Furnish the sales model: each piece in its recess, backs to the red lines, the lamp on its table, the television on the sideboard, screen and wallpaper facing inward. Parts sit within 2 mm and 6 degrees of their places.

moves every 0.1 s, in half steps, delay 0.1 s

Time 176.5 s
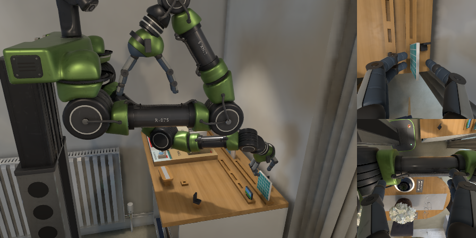C522 R479547427501600500597500523126t500425646i512574647m488574647e531569436 L594661506517592535596477515037t500528645i512474646m488473646e484621509

hold
hold
hold
hold
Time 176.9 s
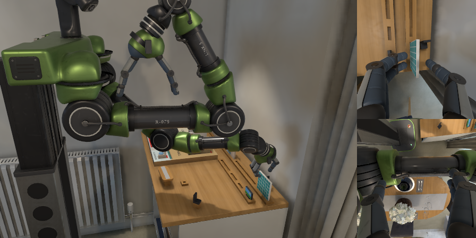C522 R479547427501600500597499523126t500425646i512574647m488574647e531569436 L594661506517592535596477515037t500528645i512474646m488473646e484621509

hold
L498500499
L498504499
L500512500
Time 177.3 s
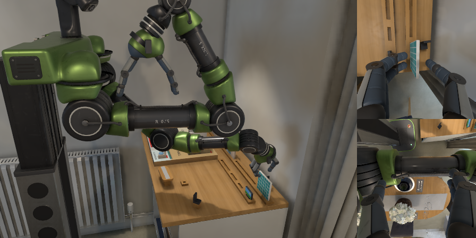C522 R479547426500600500597499523126t500425646i512574647m488574647e531569436 L594661506517592535596477515037t500528645i512474646m488473646e484621508

L500522500
L498532499
L498540499
L497538498
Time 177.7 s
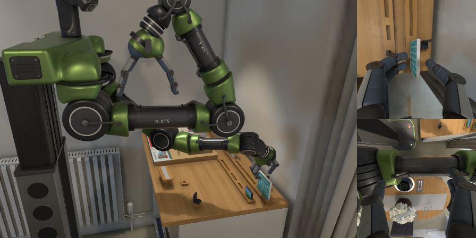C522 R479547427501600500597499523126t500425646i512574647m488574647e531569436 L594666505517592535596477515037t500528645i512474646m488473646e484620508

L497532501
L497522501
L496514502
L496506502
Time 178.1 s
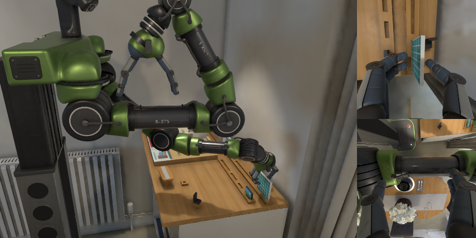C522 R479547427501600500597499523126t500425646i512574647m488574647e531569436 L594671505517592535596477515037t500528645i512474646m488473646e485620508

hold
hold
hold
Lt500493500i500504501m500504501
Lt500493501i500509498m500509498
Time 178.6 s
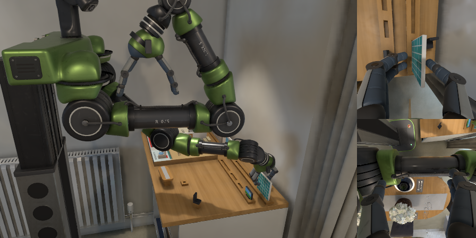C522 R479547427501600500597499523126t500425646i512574647m488574647e531569436 L594672505517592535596477515033t500525645i512475647m488475647e484620508

Lt500493501i500509498m500509498
Lt500494500i500509497m500509497
Li500509497m500509497
Li500509497m500509497
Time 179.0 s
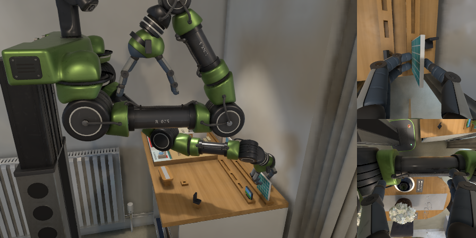C522 R479547427501600500597499523126t500425646i512574647m488574647e531569436 L594671505517592535596477515017t500518646i512485644m488485644e484620508

Li500509497m500509497
Li500509496m500509496
Li500508496m500508496
Li500508496m500508496
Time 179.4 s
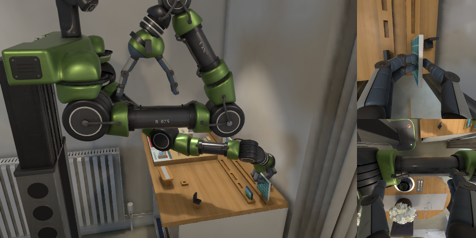C522 R479547427501600500597499523126t500425646i512574647m488574647e531569436 L594671505517592535596477515006t500518646i512495640m488495640e484620508

Li500508496m500508496
Lt500498499i500508495m500508495
Lt500496499i500508495m500508495
L497496501t500494498i500508495m500508495
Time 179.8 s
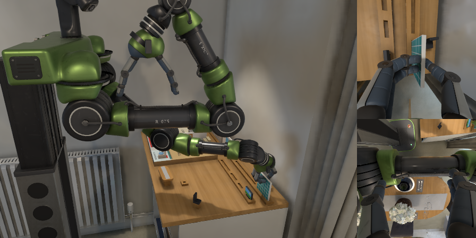C522 R479547427500600500597500523126t500425646i512574647m488574647e531569436 L594672505517592535596477515002t500520646i512501636m488501636e484620508

L497488501t500491497i500508495m500508495
L496474502t500488496
L489452502501500498500
L476434504
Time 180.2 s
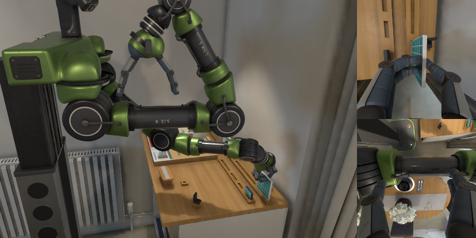C522 R479547427500600500597500523126t500425646i512574647m488574647e531569436 L594668505517592535596476514002t500521646i512502636m488502636e484621508

L453420505
L428418508
L398434510501500498500
L377452513
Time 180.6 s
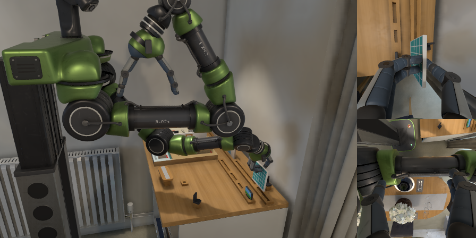C522 R479547427500600500597500523126t500425646i512574647m488574647e531569436 L584655506519592535596475514002t500521646i512502636m488502636e476629509

L361474515501502498500
L355488517501502498500
L353498516
L353500516501500498500
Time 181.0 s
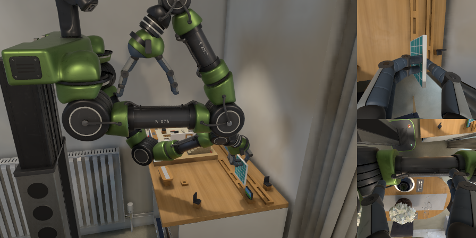C522 R479547427500600500597500523126t500425646i512574647m488574647e531569436 L558652508521591535596473513002t500521646i512502636m488502636e459643513

L354500515
L354500515501500498500
L354500515
L354502515501500498500
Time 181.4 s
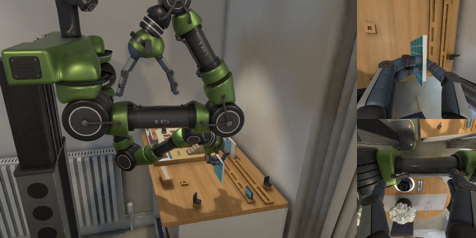C522 R479547427500600500597500523126t500425646i512574647m488574647e531569436 L533652511523591535595472512002t500521646i512502636m488502636e440652518

L354508515
L359516515501500498500
L374528513
L392538511
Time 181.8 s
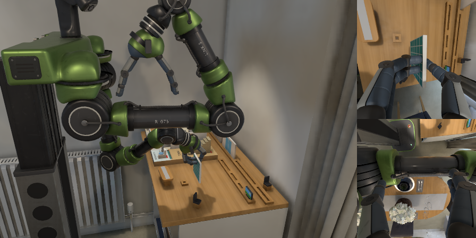C522 R478547427500600500597500523126t500425646i512574647m488574647e531569436 L510655513524590535595470512002t500521646i512502636m488502636e420656526

L422536509
L449528505
L475514502501500498500
L487508501
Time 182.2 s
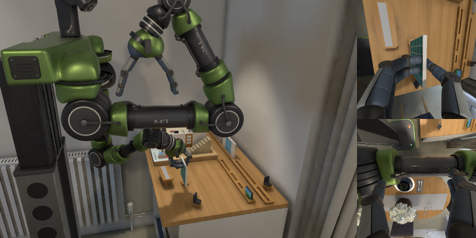C522 R478547427501600500597500523126t500425646i512574647m488574647e531569436 L502659514524590535595470512002t500521646i512502636m488502636e409657532

hold
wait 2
L498498499
hold
B500503500
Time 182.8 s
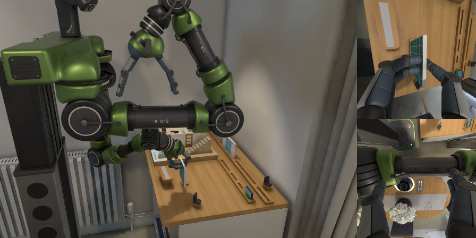C522 R479547427501600500597499523126t500425646i512574647m488574647e531569436 L502660514524590536595470512002t500521646i512502636m488502636e408657533

B500511500
B500523500
B500535500
B500546500
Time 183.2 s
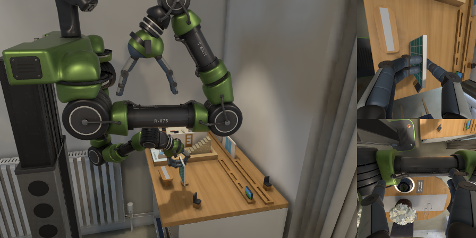C522 R477547433500600501597499523126t500425646i512574647m488574647e529569445 L500660520524590536595470511002t500521646i512502636m488502636e406657541

B500555500
B499562500
B499566500
B499568499
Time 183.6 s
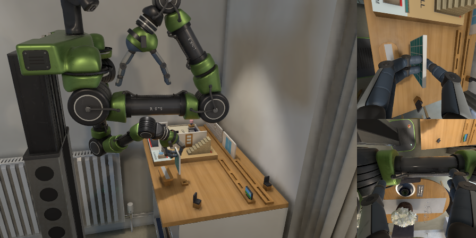C522 R471547459500600500597500523126t500425646i512574647m488574647e523569468 L494660546524590536595470512002t500521646i512502636m488502636e400657565

B500567499
B500564500
B500560500
B500553500
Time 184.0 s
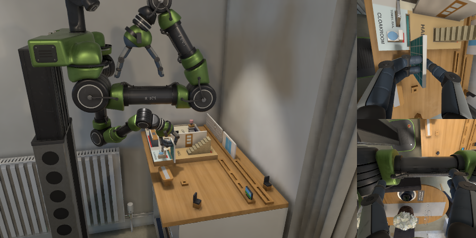C522 R464547488501600500597500523126t500425646i512574647m488574647e517569494 L488660575525590535595470511002t500521646i512502636m488502636e395657591

B500544500
B500533500
B499521500
hold
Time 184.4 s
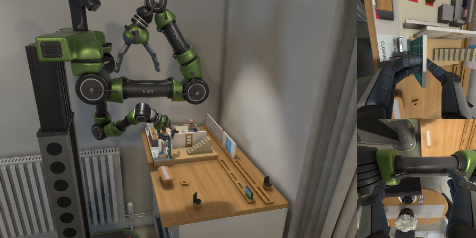C522 R461547500501600499597500523126t500425646i512574647m488574647e514569508 L485660587525590535595470511002t500521646i512502636m488502636e391657605

hold
hold
hold
hold
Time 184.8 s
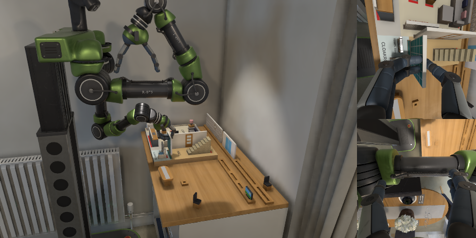C522 R461547498500600500597499523126t500425646i512574647m488574647e514569508 L485660585524590536595470511002t500521646i512502636m488502636e391657605

hold
hold
hold
hold
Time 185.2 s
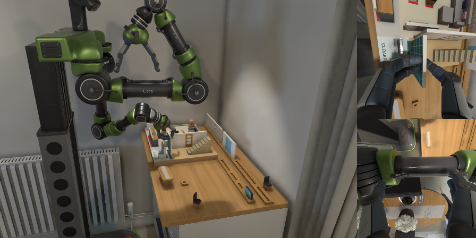C522 R461547500501600500597499523126t500425646i512574647m488574647e514569508 L485660586524590536595470511002t500521646i512502636m488502636e391657605

hold
hold
hold
hold
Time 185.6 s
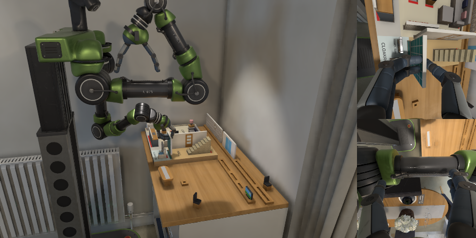C522 R461547499501600500597499523126t500425646i512574647m488574647e514569508 L485660586524590536595470511002t500521646i512502636m488502636e391657605

L496514502
L495528504502498501500
L495532504
L496524502
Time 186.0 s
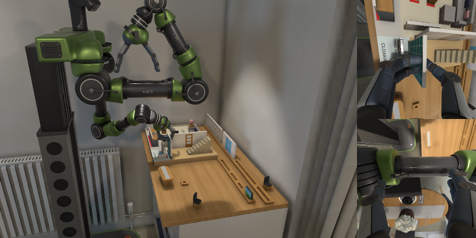C522 R461547499501600500597499523126t500425646i512574647m488574647e514569508 L484663586524590536595470512002t500521646i512502636m488502636e389656606

L497516501
L497514501
L497512501
L497512501
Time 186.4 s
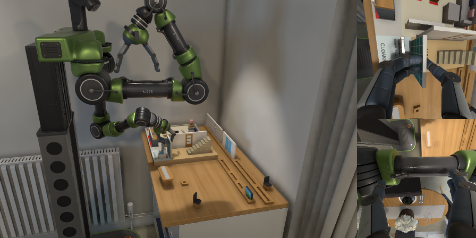C522 R461547499501600500597499523126t500425646i512574647m488574647e514569508 L484666587524590537595470512002t500521646i512502636m488502636e388656607

hold
hold
Lt500495499i500506497m500506497
Lt500493498
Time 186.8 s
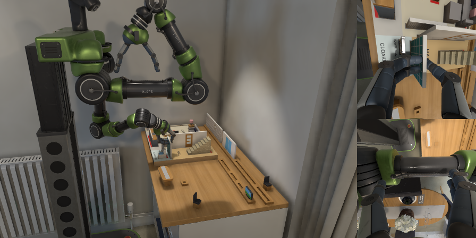C522 R461547499501600500597499523126t500425646i512574647m488574647e514569508 L484667587524590537595470512002t500521647i512502636m488502636e388656607

Lt500489497
Lt500491497i500504498m500504498
L497498501t500497499i500501499m500501499
L497496501t500501500i500499500m500499500
L499492502t500502500i500498500m500498500
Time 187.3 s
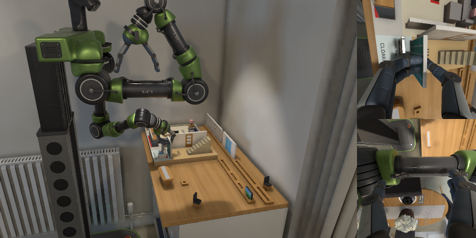C522 R461547499501600500597500523126t500425646i512574647m488574647e514569508 L484667587524590537595470512003t500522647i512502636m488502636e388656607

L500490500t500503500i500496501m500496501
L500484500t500504500i500496501m500495501
L500478500499500502500t500506499i500483506m500483506
L509456504491500506500t500504499i500480508m500480508
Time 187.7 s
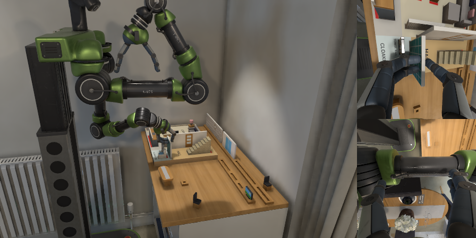C522 R461547499501600500597500523126t500425646i512574647m488574647e514569508 L484665587524590536595470512014t500527647i512496638m488496638e389656607

L523434508481500511500t500502499i500480508m500481508
L553424513469498518500i500486505m500487505
L581430519461498523500i500492503m500492503
L611452527460498524500
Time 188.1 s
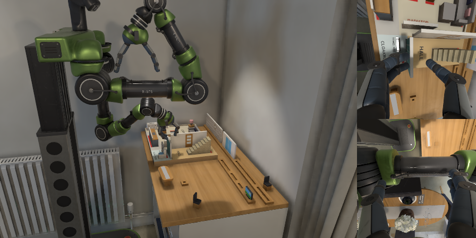C522 R461547499501600500597499523126t500425646i512574647m488574647e514569508 L494653588513597519597484517036t500529646i512475646m488475646e403656599

L633472534463500524500i500498501m500497501
L646488536471498519500i500498500
L649494535477498514500
L646496533486498507500i500499500
